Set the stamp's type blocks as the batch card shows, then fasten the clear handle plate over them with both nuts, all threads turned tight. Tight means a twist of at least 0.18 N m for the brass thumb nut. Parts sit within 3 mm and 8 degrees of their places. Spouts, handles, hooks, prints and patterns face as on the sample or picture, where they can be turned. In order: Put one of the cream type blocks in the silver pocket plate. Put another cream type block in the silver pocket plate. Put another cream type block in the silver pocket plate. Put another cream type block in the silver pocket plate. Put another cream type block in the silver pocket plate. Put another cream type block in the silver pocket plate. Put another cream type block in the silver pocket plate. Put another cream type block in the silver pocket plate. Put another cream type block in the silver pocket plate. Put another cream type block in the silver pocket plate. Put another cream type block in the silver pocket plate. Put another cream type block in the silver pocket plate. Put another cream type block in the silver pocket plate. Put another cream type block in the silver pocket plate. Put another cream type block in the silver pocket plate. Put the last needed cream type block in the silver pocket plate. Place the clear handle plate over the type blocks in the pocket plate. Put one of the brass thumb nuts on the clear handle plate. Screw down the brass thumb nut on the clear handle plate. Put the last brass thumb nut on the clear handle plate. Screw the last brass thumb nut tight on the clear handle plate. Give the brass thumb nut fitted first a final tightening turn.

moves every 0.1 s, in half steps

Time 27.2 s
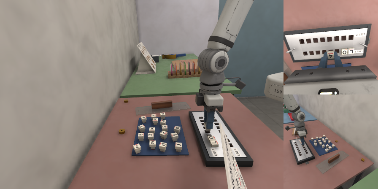C521 R553583379500600500491500400021e599446393

hold
R500500500
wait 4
R500506500
R500512502
R500516502
R502516500
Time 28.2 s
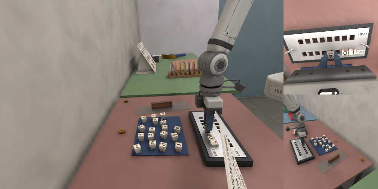C521 R552586380500600500491500400021e598447393

R502516500
R500514500
R500510500
hold
hold
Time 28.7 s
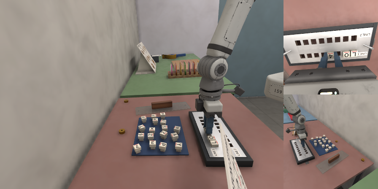C521 R553589380500600500491500400021e596449392

R500500500500502500510
R500500500500502500508
hold
hold
hold
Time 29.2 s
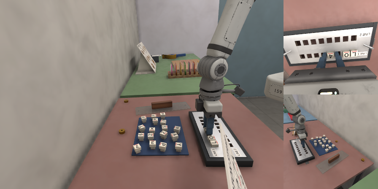C521 R553589380500600500490500400029e596449392

R500496500
R500490500
R500478502
R491464502500504500500
R465458508500516500500
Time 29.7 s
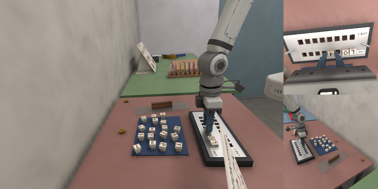C521 R552584380500600500489500401029e598447393

R439460516500530500500
R410476524500542500500
R391490527500552500500
R380498529500558500500
R376500530500560500500
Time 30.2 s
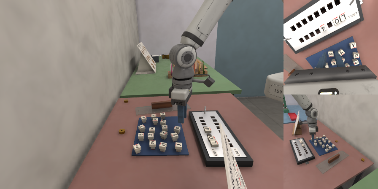C521 R527578386500600500450500413029e591454398

R375500532500560500500
R380502531500558502500
R391508527500552502500
R409514521500544502500
R435522515500530502500
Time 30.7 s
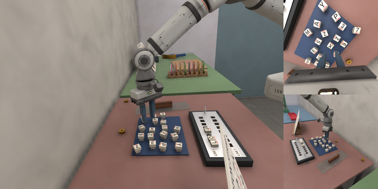C521 R497580393501600500415501448029e576474402

R463526510500518502500
R485520503
R496510501
R500504500
hold
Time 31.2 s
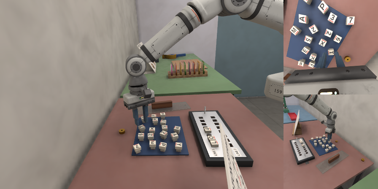C521 R492584394500600500411500455029e573481403

hold
hold
hold
R498512500
R498524500
R498528500
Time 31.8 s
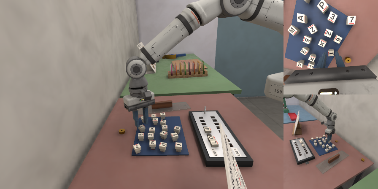C521 R492587394500600500411500455029e572483403

R500522500
R502512500
R502504500
hold
R500498500500502500472
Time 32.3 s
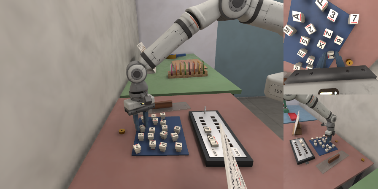C521 R492590394500600500411500455029e571485403

hold
hold
hold
hold
hold
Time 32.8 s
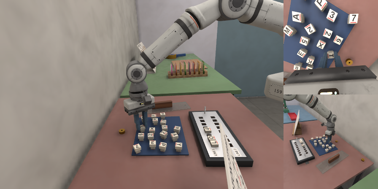C521 R492590394500600500410500456021e571485403

hold
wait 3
R500498500
R500492500
R500476500
R504460499
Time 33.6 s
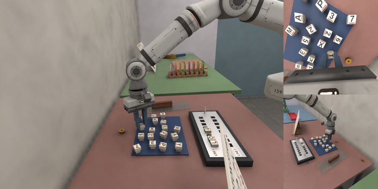C521 R492587394500600500410500456020e572484403

R513442497500502500500
R527432490500508500500
R558444479500516500500
R587464470500522498500
R608484462500528498500
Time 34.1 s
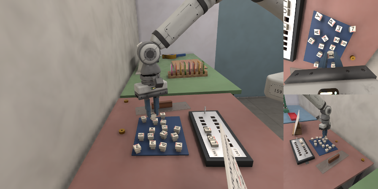C521 R506574389500600500405500468020e581466401

R615494460500530500500
R619498457500532500500
R619498457500532498500
R617500458500530498500
R612504461499528498500
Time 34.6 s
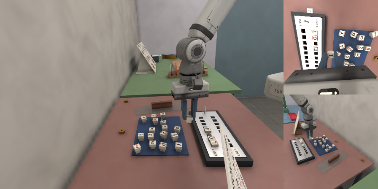C521 R538574378499600500400500496020e597448394

R596518467499526498500
R574532475500520500500
R543542484500512500500
R518538492
R504526499
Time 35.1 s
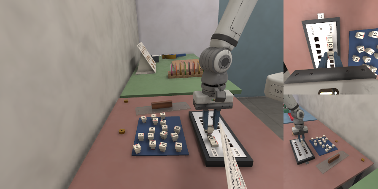C521 R552582373500600500400500509020e600446390

R500512500
R500504500
hold
hold
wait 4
R502506500500502500500
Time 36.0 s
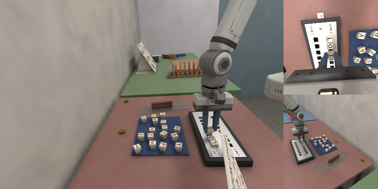C521 R552583373500600500400500509020e599447389

R502512500
R500516500
R500516500
R500516500
R502514500
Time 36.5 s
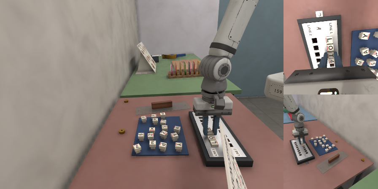C521 R552588373500600500400500510020e597449389

R500510500
hold
R500500500
hold
R500500500500500500510
R500500500500500500508
hold
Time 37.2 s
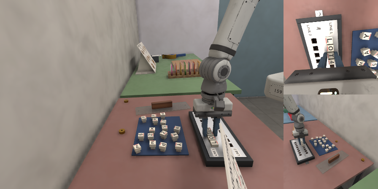C521 R552589373500600500400500510028e596450388

hold
hold
R500496500
R500492500
R500480502
R497468505500496500500
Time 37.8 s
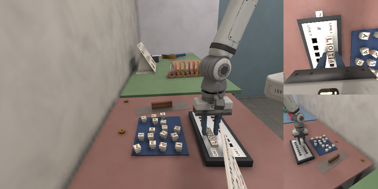C521 R552587373500600500400500510028e597449389

R485462519500480500500
R471462534500460500500
R458472554500442500500
R447484566500430500500
R439494574500420500500
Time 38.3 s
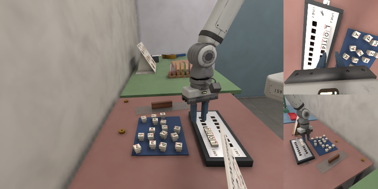C521 R543579384500600500405500470028e598446397

R436500577502414500500
R436502579502412500500
R436500579502412500500
R438500578500414500500
R441502574500418500500
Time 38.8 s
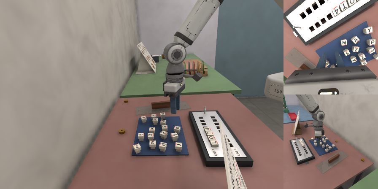C521 R526579405500600500456500410028e590453408

R447508566502428500500
R456516553502440500500
R471522536500458500500
R485524521500476500500
R494518509501490502500
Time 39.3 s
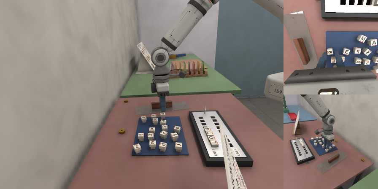C521 R516583417501600500502500400028e583461415

R498510501
R500502500500500500500
hold
hold
hold
hold
